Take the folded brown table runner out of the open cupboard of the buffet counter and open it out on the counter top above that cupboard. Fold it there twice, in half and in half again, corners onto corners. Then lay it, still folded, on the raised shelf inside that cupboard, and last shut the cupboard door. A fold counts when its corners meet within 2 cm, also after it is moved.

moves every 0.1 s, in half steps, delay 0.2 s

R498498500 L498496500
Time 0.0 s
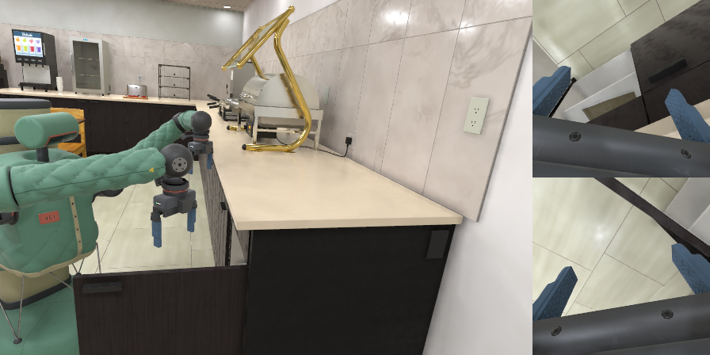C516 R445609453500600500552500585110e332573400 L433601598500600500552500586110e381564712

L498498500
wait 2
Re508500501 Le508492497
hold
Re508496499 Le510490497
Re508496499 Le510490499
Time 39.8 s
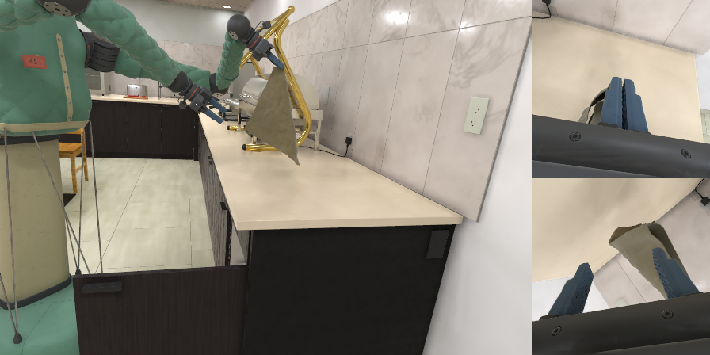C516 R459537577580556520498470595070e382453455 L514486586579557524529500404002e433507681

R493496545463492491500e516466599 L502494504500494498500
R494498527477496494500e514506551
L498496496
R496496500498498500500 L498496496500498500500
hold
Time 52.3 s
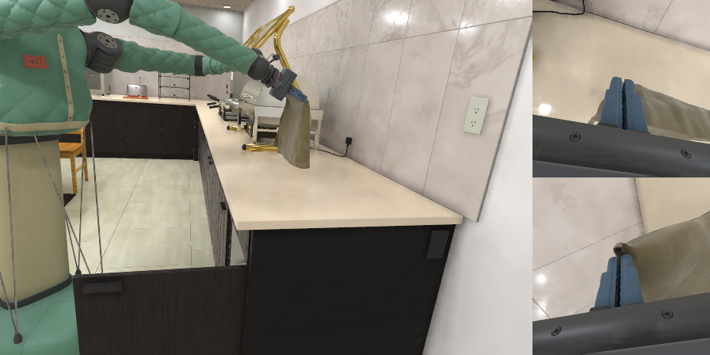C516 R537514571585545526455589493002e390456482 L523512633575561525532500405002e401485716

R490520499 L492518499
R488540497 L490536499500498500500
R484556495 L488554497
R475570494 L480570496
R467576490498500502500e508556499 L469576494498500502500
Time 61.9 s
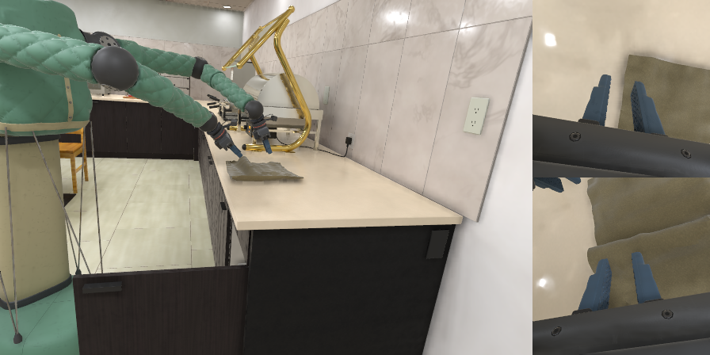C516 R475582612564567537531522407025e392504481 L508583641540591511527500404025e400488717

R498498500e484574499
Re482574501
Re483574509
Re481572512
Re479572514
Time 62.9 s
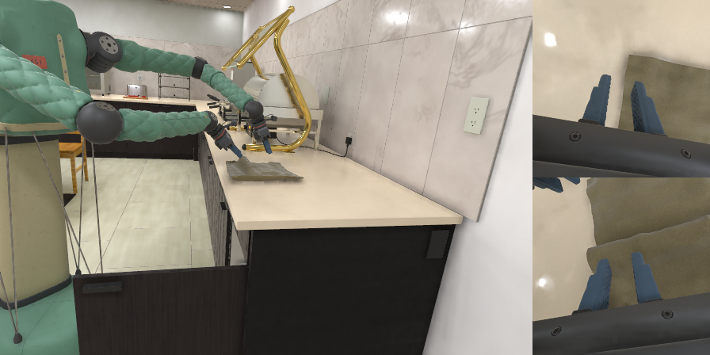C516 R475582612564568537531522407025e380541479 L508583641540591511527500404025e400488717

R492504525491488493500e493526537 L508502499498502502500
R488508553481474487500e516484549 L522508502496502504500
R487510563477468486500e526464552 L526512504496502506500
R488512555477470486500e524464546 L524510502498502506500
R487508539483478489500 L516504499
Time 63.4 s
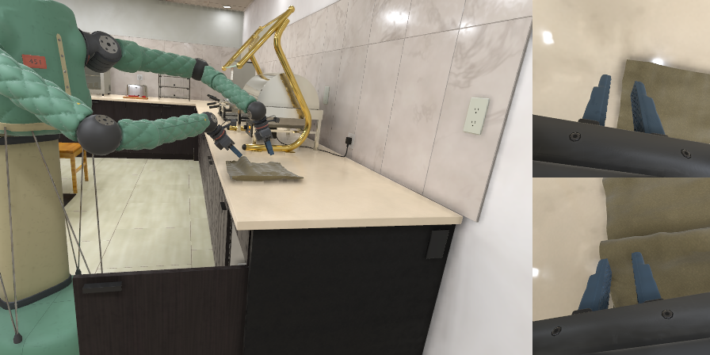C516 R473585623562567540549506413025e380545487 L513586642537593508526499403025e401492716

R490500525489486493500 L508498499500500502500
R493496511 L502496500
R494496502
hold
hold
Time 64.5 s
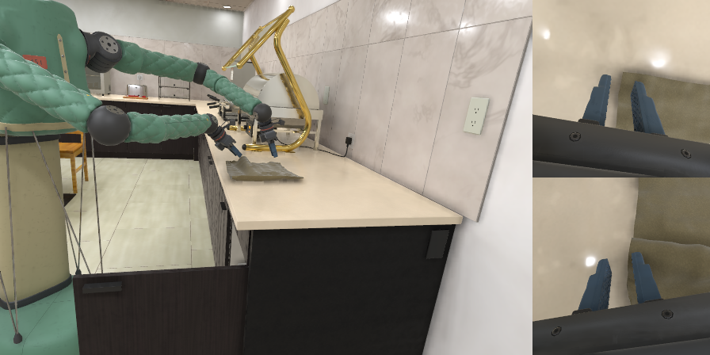C516 R472586628561567541557498418025e382541491 L515587642535593508525499403025e403495715

hold
hold
L496504494
L495514490
L495524488498500500500
L495526490
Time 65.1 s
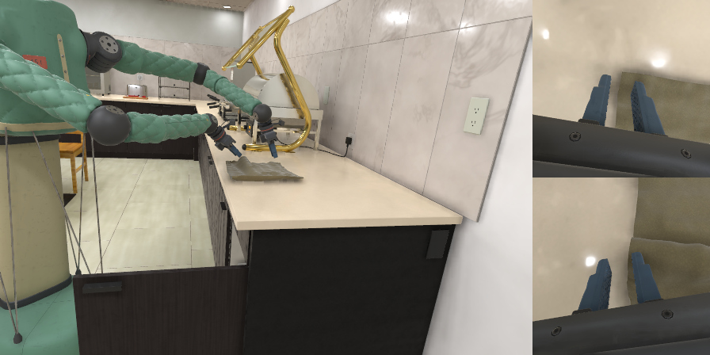C516 R472586628561567541557498418025e382541491 L515589641535593508525499403025e403496714

L494522494
L496514496
L498508498
L498506498
hold
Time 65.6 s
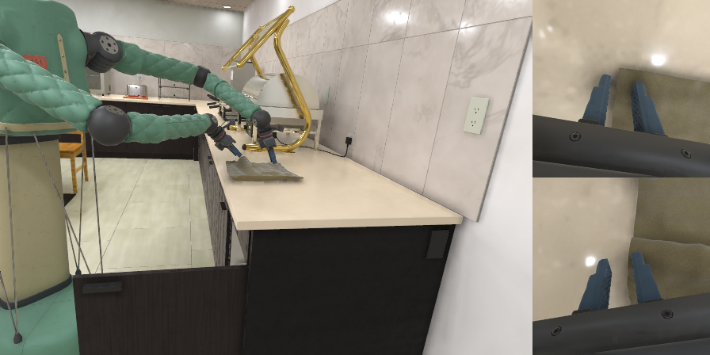C516 R472586628561567541557498418025e382541491 L515595640535593507525498403025e404499713

L496502500
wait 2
L496500500
L496500500502500500496
L498498500
L498496498500500500490
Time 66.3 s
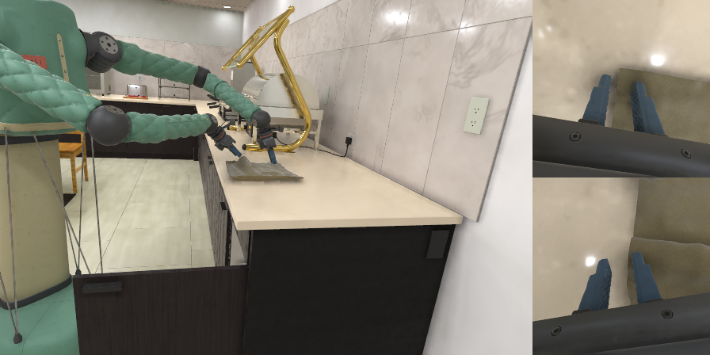C516 R472586628561568541557498418025e382541491 L515595639535593507525498403021e404499713

hold
L498496496500500500495
L498496494
L497498492500500500497
L499498492
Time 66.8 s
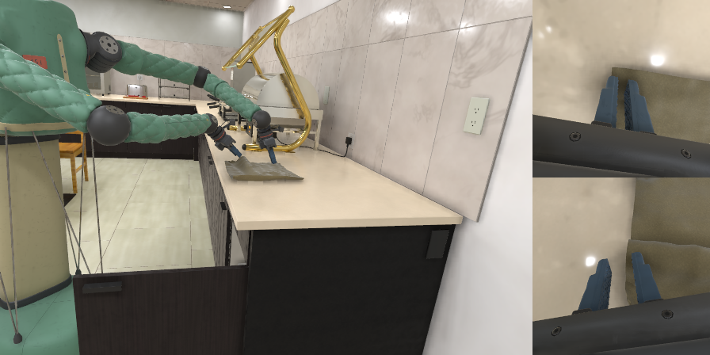C516 R472586628561568541557498418025e382541491 L515595639535593507525498403010e405500713

L499496492500500500495
L500496494
L500498494
hold
L498496498
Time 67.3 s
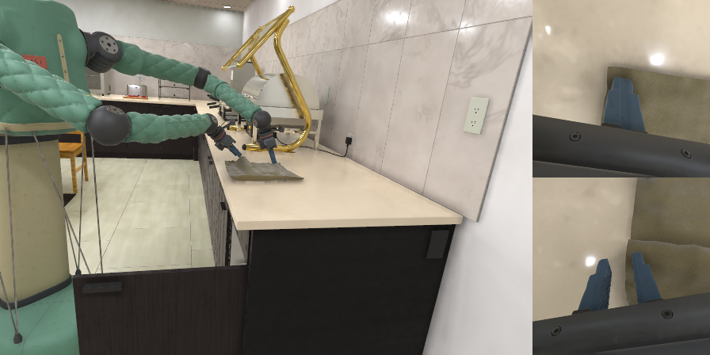C516 R472586628561568541557498418025e382541491 L515595637535593507525498403000e405501712

L496488498
L498476496
L499458490
L501446484
L503450482
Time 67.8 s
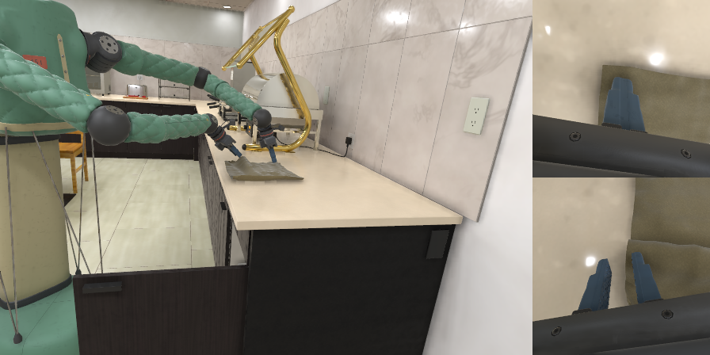C516 R472586628561568541557498418025e382541491 L516591636535593507525498403000e405500712

L503462484
L499478490
hold
hold
hold
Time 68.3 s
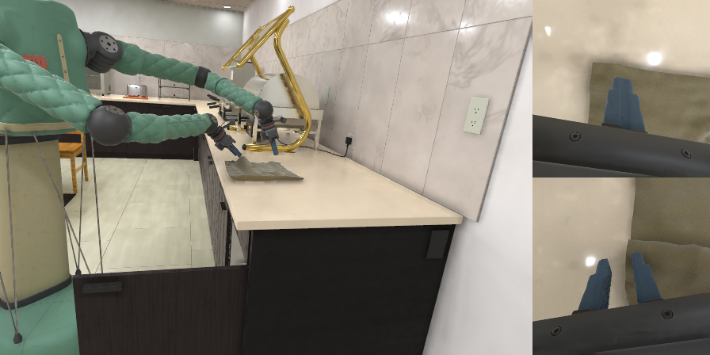C516 R472586628561568541557498418025e382541491 L516583633535593507525498403000e406500712

L496502504500500498511
R498496498 L493510513498500498522
L490520521
L488526527496500498506
L488528527494500498500
L490526527
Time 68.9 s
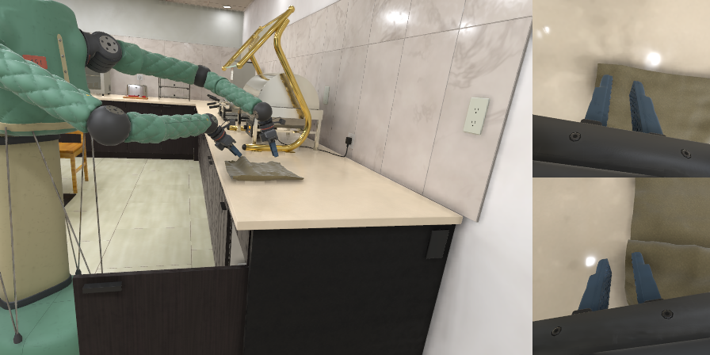C516 R472586627561567541557498418025e382541491 L515588637536593505525496403028e404497714

L491524519498500500500
L493520509498500500494
L496514502
L498508498500500498487
L498502496
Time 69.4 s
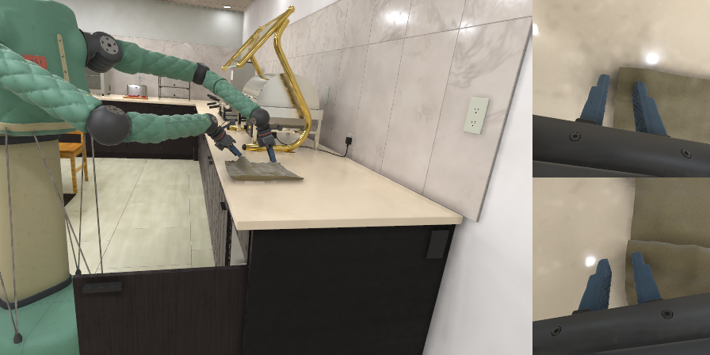C516 R472586628561568541557498418025e382541491 L514594641536593503525493403023e403496715

L498500496500500500494
L500500494
L499502492500500500497
L499500490
L499500492
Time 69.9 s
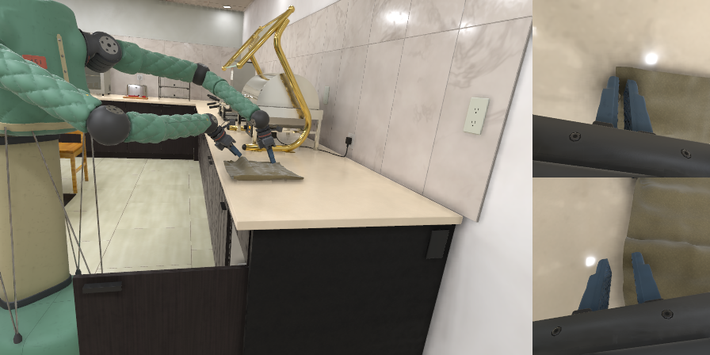C516 R472586628561567541557498418025e382541491 L514595640537593502525492404002e403497715

L499502492
hold
L498500496
L498498496
L498488498
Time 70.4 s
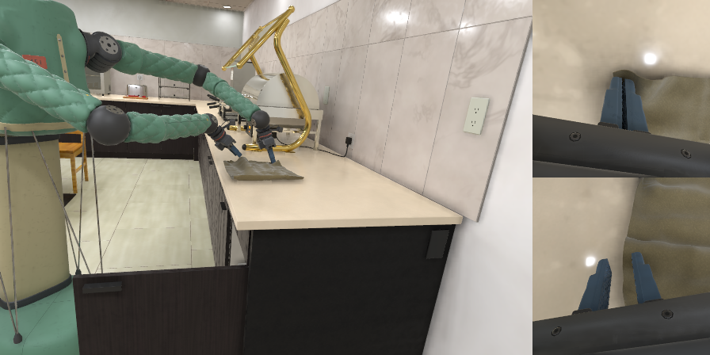C516 R472586628561567541557498418025e382541491 L514595639537593502525492404002e403498714

L498476496
L499456490
L501446484
L501450482
L501460482
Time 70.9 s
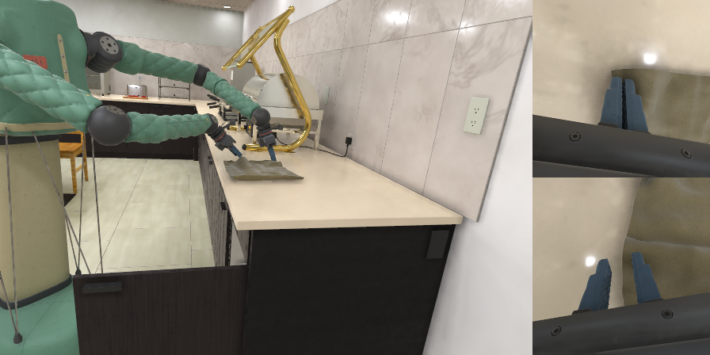C516 R472586627561568541557498418025e382541491 L515588637537593502525493403002e403496714

L501476488
hold
hold
hold
R496492498500500500505 L498490496
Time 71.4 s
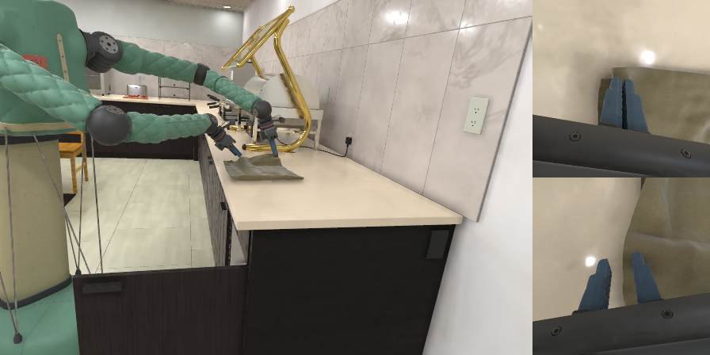C516 R472586628561568541557498418025e382541491 L516583634536593502525492404002e404496714

R498488496500500500509 L499482490502500500500
R499484492 L500470480
R499480490500500500504 L502462474502500500500e519522483
R499476490 L504456470502500502500e521524480
R499474490 L504454470502500502500e522528478
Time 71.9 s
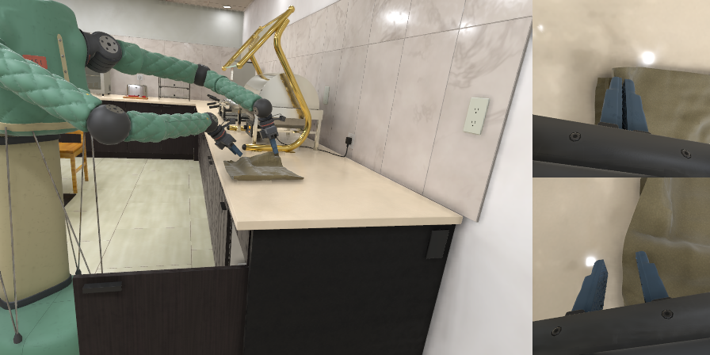C516 R472584626561568541557498418038e383539490 L516578631536593503525494403002e405498713

R501474490 L504454470504500500500e522526478
R499476490 L504456472
R497482492 L502468478
R498488496500502498503 L499478486
R498492498 L498486494
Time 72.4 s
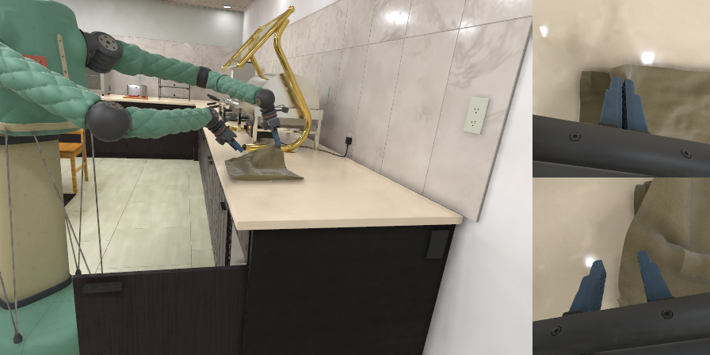C516 R473578624561568541557498418038e384536487 L518568623536593505525496403002e409500709

R496494500500500500500
hold
hold
hold
hold
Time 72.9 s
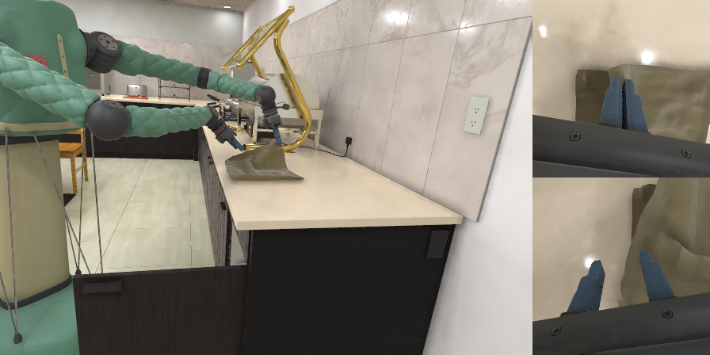C516 R473578624562567541557498418041e384536487 L518567622536593505525496403002e409501709

R500506496500500500509
R504518494
R507528489
R507532487500500500488 L498496498
R505528490
R503520492
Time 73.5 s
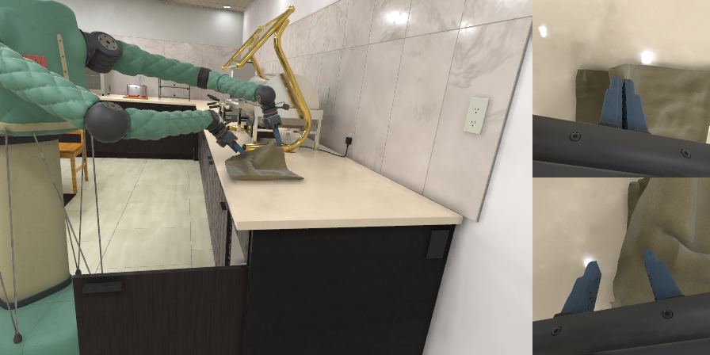C516 R475584622561568541557498418050e383538487 L518567622536593505525496403002e409501709

R500510496
hold
hold
R498496498500500498481
hold
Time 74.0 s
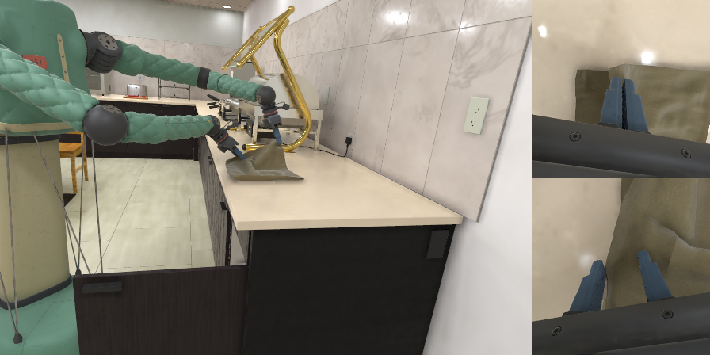C516 R476587621561568541557498418038e382540487 L518567622536593505525496403002e409501709

R498498498500500500500
hold
hold
R496496500500500500481
hold
hold
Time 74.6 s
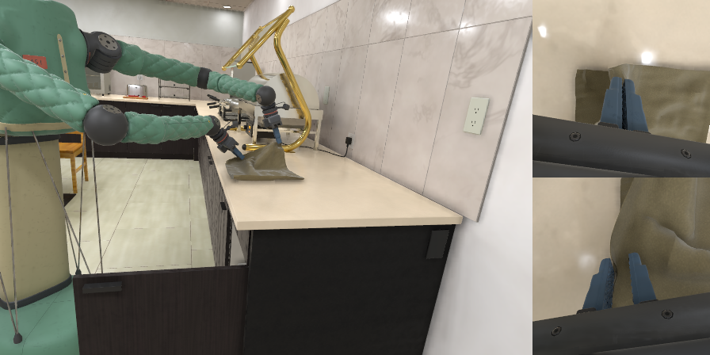C516 R476587621562567541557498418002e382540486 L518567622536593505525496403002e409501709

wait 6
R498492496
R498484494
R497470488
R497458482e504488494
R496452480
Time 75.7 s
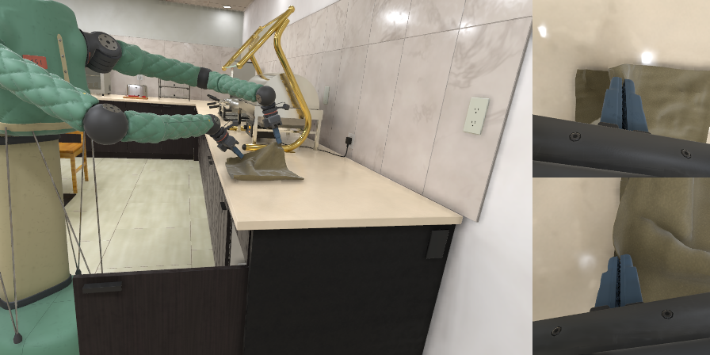C516 R476583619562567541557498418002e383538485 L518567622536593505525496403002e409501709

R498452480
R499460486
R499470490
R498482494
hold
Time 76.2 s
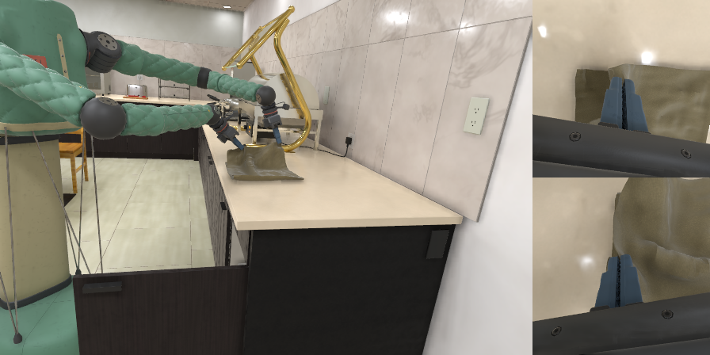C516 R476574615562568541557498418002e384533480 L518567622536593505525496403002e409501709

hold
hold
R501488482 L501492486502500500500
R505478463498504498500 L508486469504500500500
R513464437498506498500 L516480445506500500500
R520454418496508498500 L523474428506500498500
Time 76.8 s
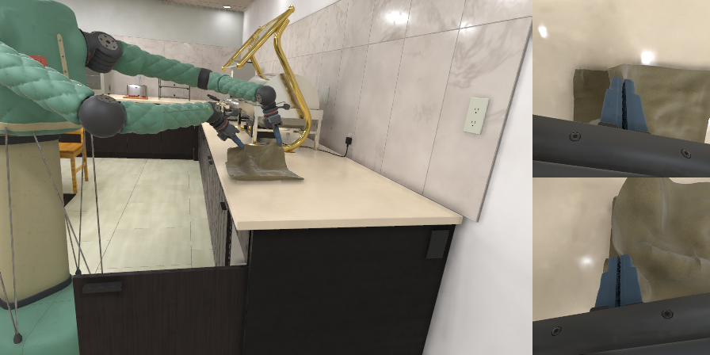C516 R477571610563567539555497417002e384531476 L520566618536593507525498403002e412503706

R523448404496508500500 L526472418508500497500
R521448402496510500500e494474448 L526472416508500497500
R521456402496508498500 L525474410506500498500
R522466400498506498500 L525476406504500498500
R524474398498506498500 L524478400504500498500
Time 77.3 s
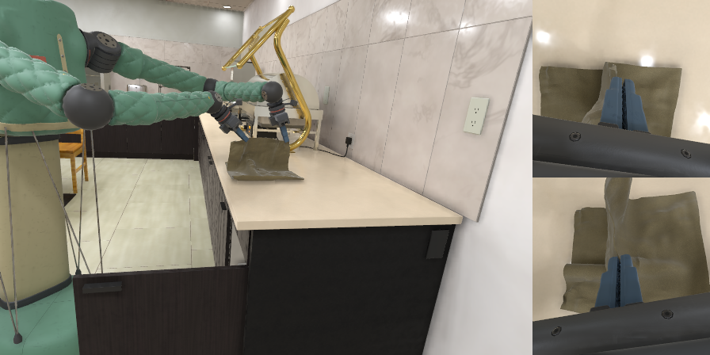C516 R483560587566568532549494413002e382524460 L527560598537592512525502403002e425517688

R524480396 L524480400504500498500
R522484396498504500500 L526482396
R522486394500504500500 L526486396502500498500
R522496396500504498500 L524496398504500498500
R524504396498504498500 L524502398
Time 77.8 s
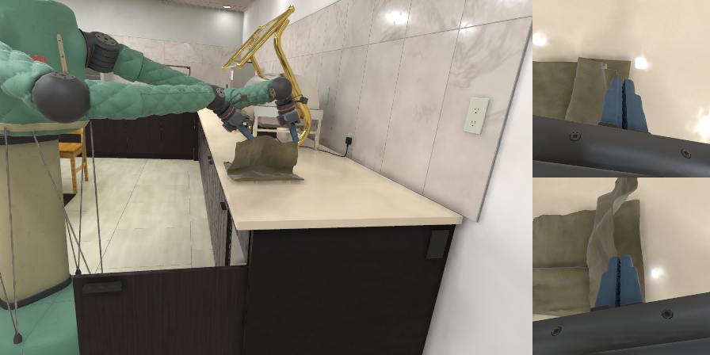C516 R491555555567568529545493411002e376518442 L535556567538591515525505403002e439525663

R522510398498504498500e477506464 L524506400504500498500
R522510398498504498500e475510466 L524510400
R522516398498506500500 L524514400502502498500
R522522400 L524522400502502498500
R519536406500504498500 L523534408502500498500
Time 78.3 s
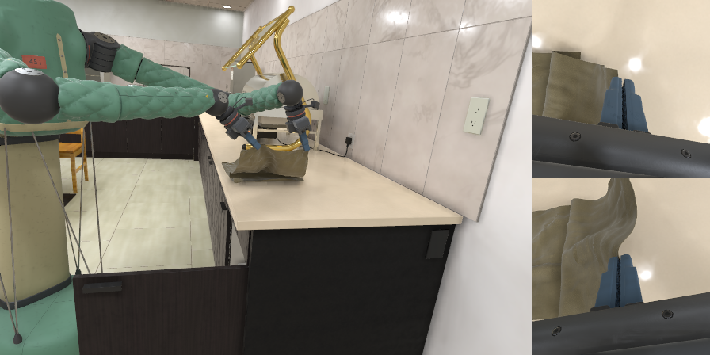C516 R499559527569568525542491410002e368518428 L543560539539591517525508403002e447528634

R519548410500504498500 L521546412502500498500
R517556414498504498500 L520554416502500498500
R518558416 L520560418502500498500
R514558425500504500500 L516558427502500498500
R513556433500504500500 L515554435502500498500
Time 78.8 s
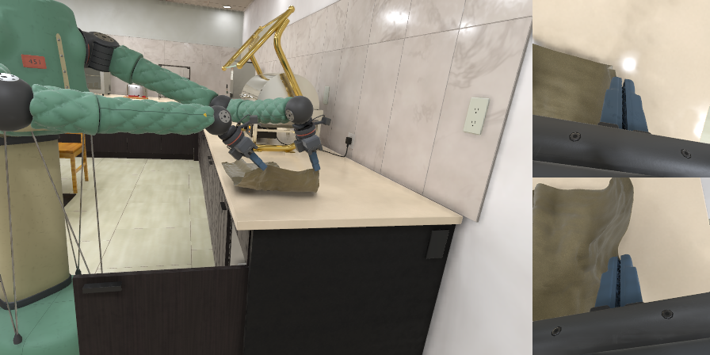C516 R504572505570568523540490409002e361522421 L549573518539590519525510404002e449532608

R510548449 L510548451
R505542461 L507542463
R504538472e509506513 L506538473
R502536478e515490513 L502536476
R500530480e515494515 L501530482
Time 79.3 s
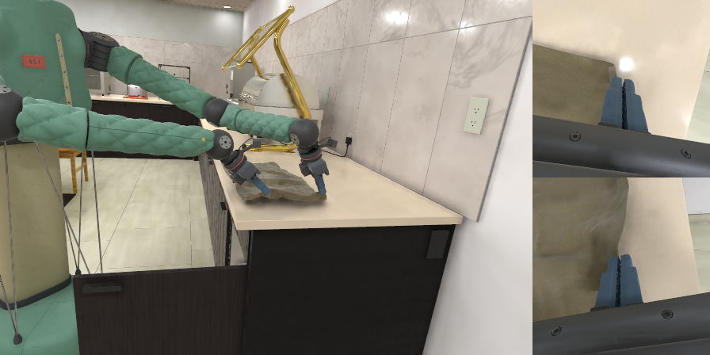C516 R508588491570568522538490408002e358526420 L553588504540590520525510404002e448534591

R499524486500500500510e511506517 L499522486500500498507
R499514492500500500507e511504517 L499514492
R498508496500500500509e515494517 L498508496500500500515
hold
hold
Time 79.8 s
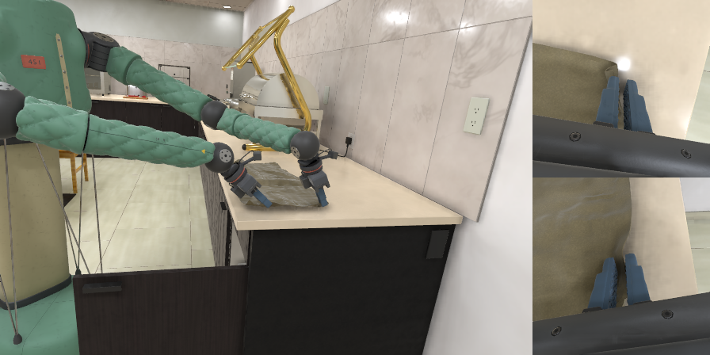C516 R508593488570567522538490408007e359524420 L554594501540589520525510404017e446535586

hold
L498496498
R496496496 L498496494
R497496490 L499496488
R500496480 L502494480
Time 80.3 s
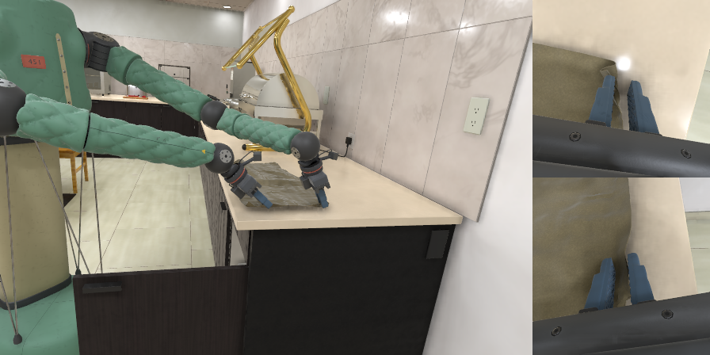C516 R508593487570568522538490408017e359523420 L554594500540589520525510404017e446535585

R504496472e515478509 L504494472
R506492467e521462508 L504490468
R506480467e517468507 L503482466
R504464468 L506460467
R504448468 L504444468
